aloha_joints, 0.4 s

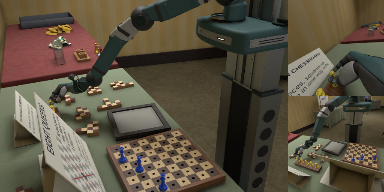R joints 32 101 44 -28 67, 731 -372 73, 80 16 -57, 19 -98 0, 8, tips 15 31 124, 15 64 125, 7 43 74. Torso joints 820. Base. Camera 772 936 686, -32 -84 -44, -93 38 -3
[0.554, 1.767, 0.766, -0.484, 1.173, 0.08, 0.015, 0.031, 0.124, 0.015, 0.064, 0.125, 0.007, 0.043, 0.074, 0.820, 0.000, 0.000, 0.000]

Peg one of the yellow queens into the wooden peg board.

[0.550, 1.795, 0.714, -0.465, 1.173, 0.00, 0.015, 0.037, 0.124, 0.017, 0.057, 0.125, 0.006, 0.043, 0.074, 0.820, 0.000, 0.000, 0.000]
